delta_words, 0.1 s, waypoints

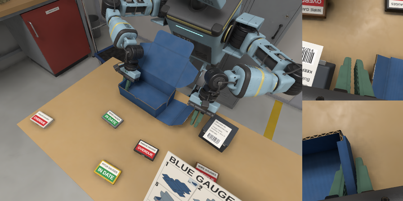R -125 689 630, -27 93 -26, -78 -6 62, 12. L 200 620 369, -23 90 -37, -78 5 62, 7. Base. Camera 712, 2 79 62, 100 -3 0

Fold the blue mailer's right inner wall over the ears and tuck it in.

R left 3 down 13 near 2 tipnear 1 cw 1 tipleft 3 close 3 L left 12 down 36 away 7 tipaway 0 open 1 B500500500
